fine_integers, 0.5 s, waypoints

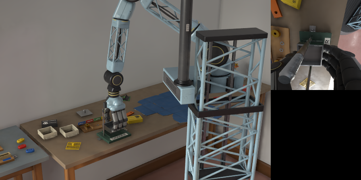R 238 485 68, 0 1 -100, -90 -43 -1, 74, tips 0 -68 175, 30 29 179, 0 30 179, -30 30 180. Base. Camera -1707 789 1078, 90 -20 -38, -21 -98 0
23770,48498,6797,-26482,16774,13,7409,0,-6785,17468,3034,2949,17943,0,2954,17944,-3034,2961,17955,0,0,0

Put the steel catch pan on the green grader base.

23701,48534,4410,-26485,16776,10,5963,0,-4676,17484,3034,1818,17635,0,1822,17636,-3034,1852,17699,0,0,4
